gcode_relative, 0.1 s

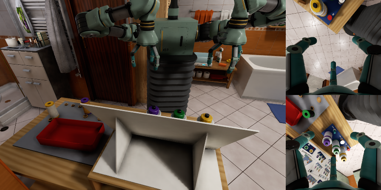R 386 -170 371, -1 0 -100, -11 99 0, 102, tips 0 -62 147, 50 29 147, -50 29 147. L 443 165 381, -1 0 -100, -60 -80 0, 101, tips 0 63 147, 49 -28 147, -49 -28 147. Base. Camera 1042 -192 626, -83 0 -55, 1 100 -2

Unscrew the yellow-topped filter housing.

T1 G91 G1 X6.3 Y-10.5 Z-18.2 A-0.1 B-0.3 C1.1 S84.0
T1 M100 (thumb) 0.0 2.6 0.0
T1 M100 (index) -2.6 -1.5 0.1
T1 M100 (middle) 2.6 -1.5 0.0
T2 G91 G1 X15.6 Y-10.7 Z-15.6 A-0.2 B-0.3 C-3.6 S82.9
T2 M100 (thumb) 0.0 -2.7 0.0
T2 M100 (index) -2.6 2.1 0.0
T2 M100 (middle) 2.6 2.1 0.0
